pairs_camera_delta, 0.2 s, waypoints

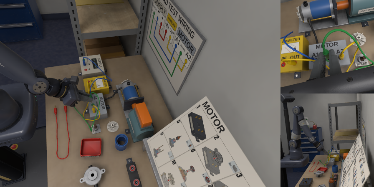R -228 19 749, 54 26 80, 43 74 -53, 11. Base. Camera 765, 12 -58 -80

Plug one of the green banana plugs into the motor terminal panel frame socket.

position x=-1 y=+3 z=+11 rotation rx=+2.0 ry=-2.9 rz=-6.1 grip=-11 | base forward=+0 left=+0 turn_left=+0.0
